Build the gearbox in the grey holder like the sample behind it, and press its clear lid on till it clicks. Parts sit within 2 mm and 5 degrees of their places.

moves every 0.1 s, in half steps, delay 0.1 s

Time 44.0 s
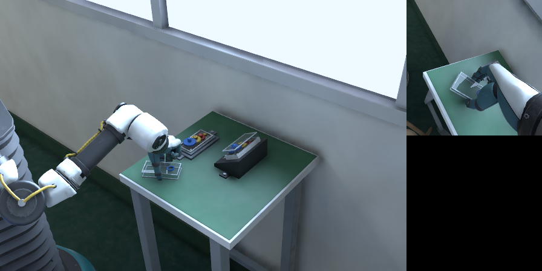C536 R460707498500600500516500599047t515514625i524576626m506576626r490540566l479539559e392673432

Rt503534490i498485497m499485495r500500497l500500497
Rt503535490i498481496m499481494r500500497
Rt503533490r500500497l501501498
Rr500500497l501501498
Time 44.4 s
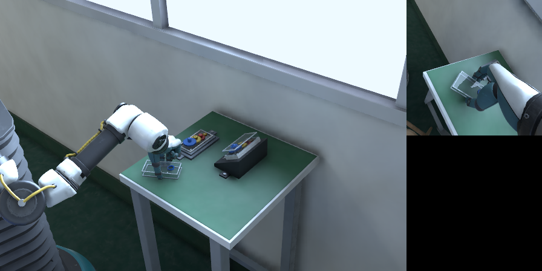C536 R460707498500600500516500599044t515518624i523577625m506577625r490540563l479539556e392673432

Rt503534489r500500497l501501498
hold
Rr500501497l500500498
R496484502500508500500
R498472505500518500500
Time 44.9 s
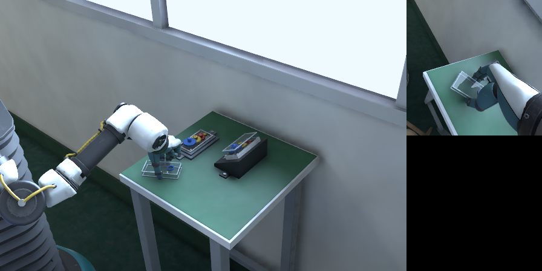C536 R460707498500600500517500599044t515518624i523577625m506576625r491541558l479540553e392673432

R500468509500528500500t502534490r499501498l500501499
R502472512500536500500
R505474518500538500500
R508478519500538500500r500502499l500501499
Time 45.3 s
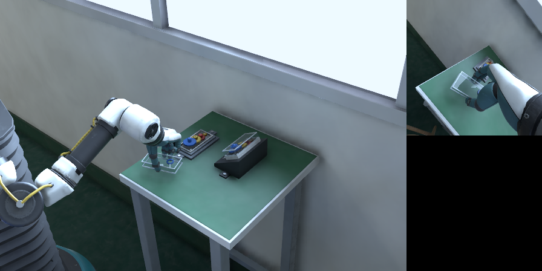C536 R460701500500600500538500592044t515518624i523577625m506576625r490542556l479541552e391673432

R509480520500536500500
R509482520500536500500
R510482522499538498500
R510486522499538498500
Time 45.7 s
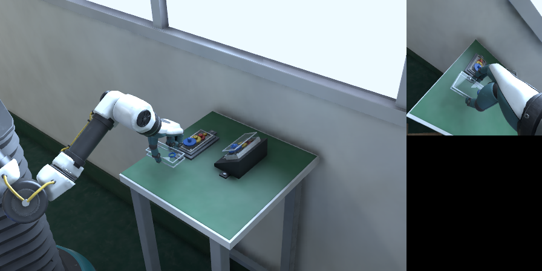C536 R463698504499600500562500579044t515518624i523577625m506576625r490543556l478542551e389678440

R512486521500538500500
R512488521500538500500
R514488522499538498500
R512488523499536498500
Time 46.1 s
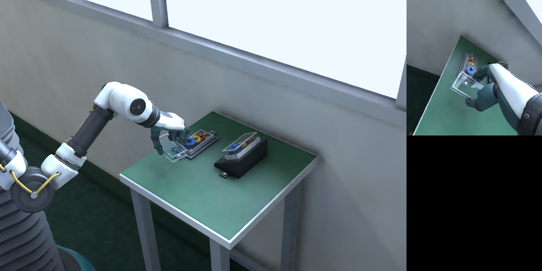C536 R466696508499600501582500558044t515518624i523577625m506576625r490543556l478542551e387684455

R512488521498536501500
R513488520500538500500
R514490522500538500500
R514492522499538498500
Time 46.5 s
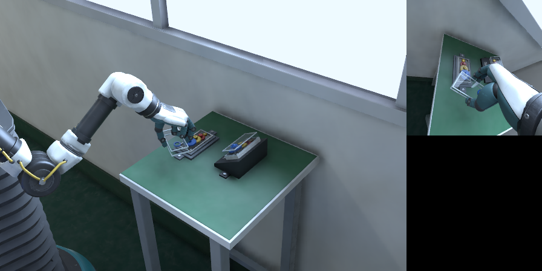C536 R469694513499600501594500533044t515518624i523577625m506576625r490543556l478542551e385685471

R514492522499536498500
R514492522500538500500
R513494520500538500500
R514494522500536500500
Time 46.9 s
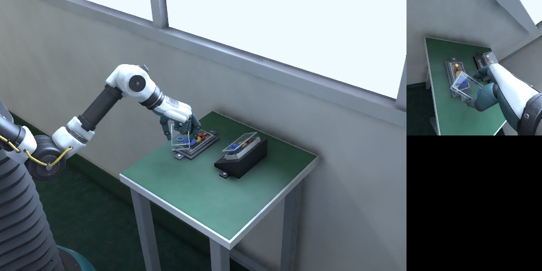C536 R473693517499600501600501506044t515518624i523577625m506576625r490543556l478542551e385683484

R516494521499536498500
R516494521499538498500
R514496522500538500500
R514496522500538500500
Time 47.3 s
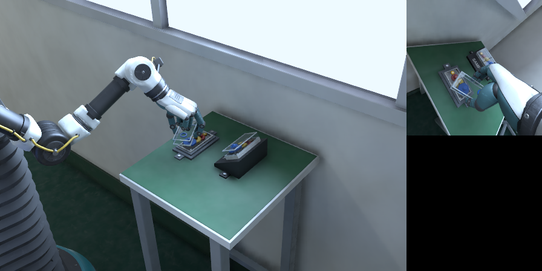C536 R477693522500600501598500478044t515518624i523577625m506576625r490543556l478542551e387679494

R515498519500538500500
R513500520500536500500t501534490m500482495
R513502520499536498500
R512506518499536498500
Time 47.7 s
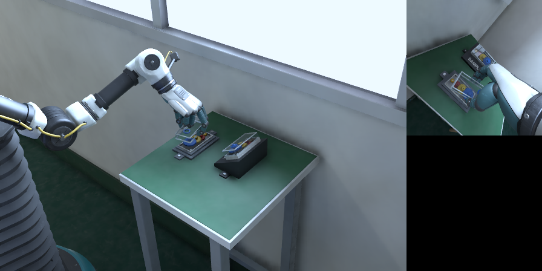C536 R480693526500600501588501453044t514518624i523577625m506577625r490543556l478542551e390673502

R508518514500528500500
R502528508500518500500
R498522501500508500500
R497508499
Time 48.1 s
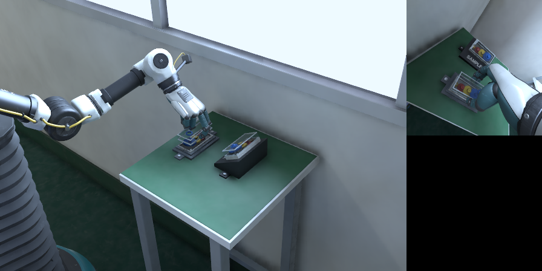C536 R482698528500600501578500437044t513518624i523577625m506577626r490543556l478542551e393668506

hold
Rt504534490i499482496
hold
R498496501499504498500
R498498501497508499500
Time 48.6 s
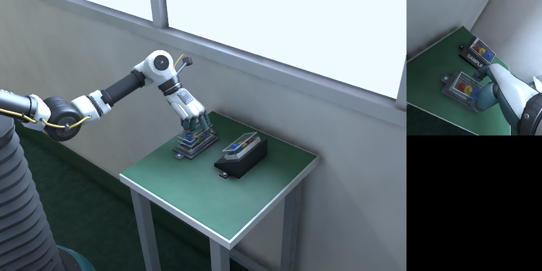C536 R482699528500600501578500437044t513518624i524576625m506577626r490543556l478542551e393668506

R498500501497508499500
R497504499
R497506499t505534490m499481494
R497508499
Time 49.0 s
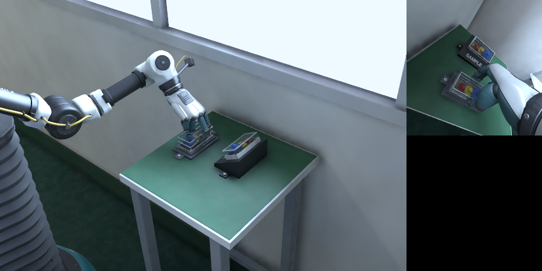C536 R482700528501600499575499434044t513518624i524576625m506577626r490543556l478542551e393667507

R497508499
R498506501
R496502502
R496500502
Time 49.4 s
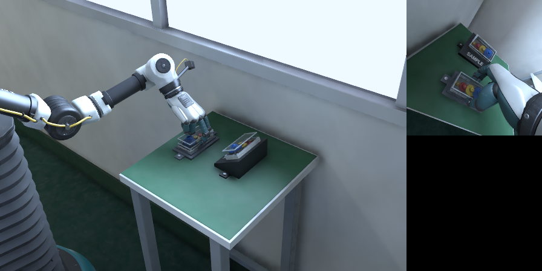C536 R482702528501600499575499434044t514518624i524576625m506576625r490543556l478542551e393668507

R498496501
hold
hold
hold
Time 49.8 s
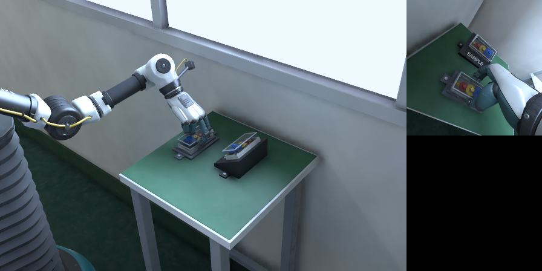C536 R482702528501600499575499434044t514518624i524576625m506577625r490543556l478542551e393668507

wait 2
R496498502t505534490
R496502502
R496506502
R498508501
R498512501
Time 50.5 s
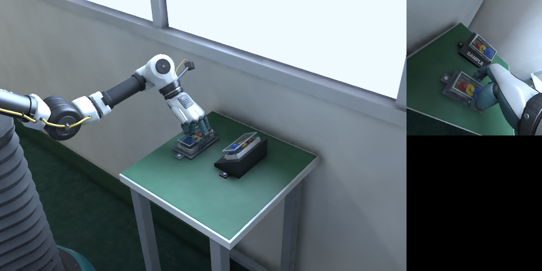C536 R482703528501600499575499434044t514518624i524576625m506577625r490543556l478542551e393668507

R496518502
R496522502
R496526502
R496530502
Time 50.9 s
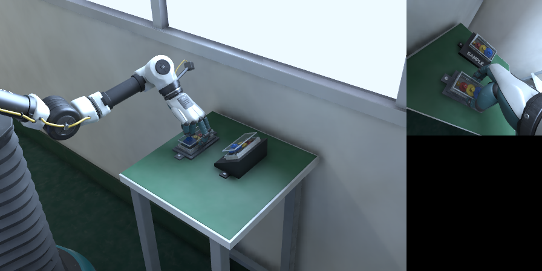C536 R482703528502600500575498434044t514518624i524576625m506576625r490543556l478542551e393668507

R496530502
hold
hold
R497512504t503525495i499488498m500487497
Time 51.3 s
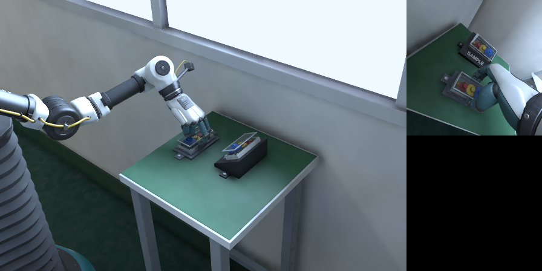C536 R482703528502600500575498433044t513517624i523576625m506576625r490543556l478542551e393668507

R497498504t501507499i500496499m500496499
R497496504t500499500i500501500m500501500
Rt500497500i500503500m500503500
R495496503t501494500i500505500m500505500
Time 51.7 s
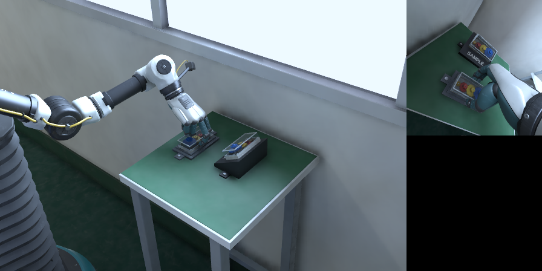C536 R483703528501600499575499433047t513515624i523577625m506578625r490543556l478542551e393668507

Rt502489500i500512500m500511500r500499502l500500503
R496494500t502492500i500510500r500498506l501498505
R497492499t501497500i500504500m500504500r500498504l501497505
R497474499r500498506l501498504
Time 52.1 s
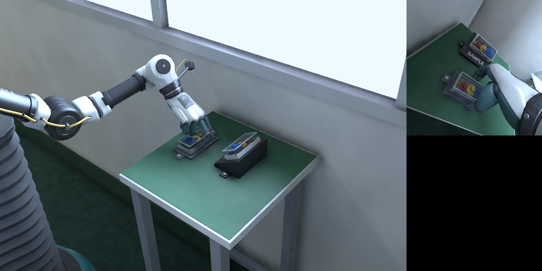C536 R482703528501600499575499434067t515506624i523588625m506588625r490541559l478541554e393668507

R497452499r500499505l500500503
R490434499l500500502
R481428499l500500502
R474432498r500500501
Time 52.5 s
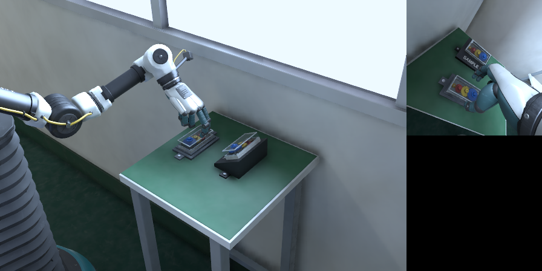C536 R481693528501600499575499434065t515507624i523587625m506587625r490540565l479540558e394667508

R473440497
R477454496r500500501
R485466497
R490482499
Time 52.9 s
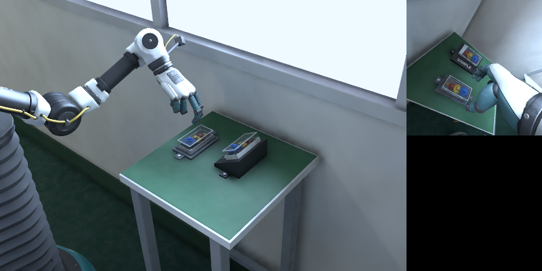C536 R477682527501600499575499434065t515507624i523587625m506587625r490540566l479539559e393666510

R496492500
hold
hold
hold
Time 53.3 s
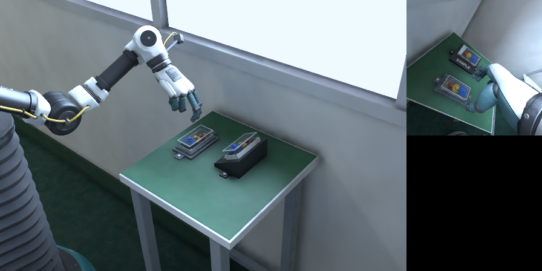C536 R476680527501600499575499434065t515507624i523587625m506587625r490540566l479539559e393666510

hold
hold
hold
hold
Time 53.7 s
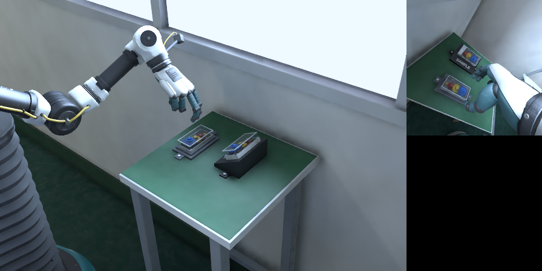C536 R476680527501600499575499434065t515507624i523587625m506587625r490540566l479539559e393666510

done
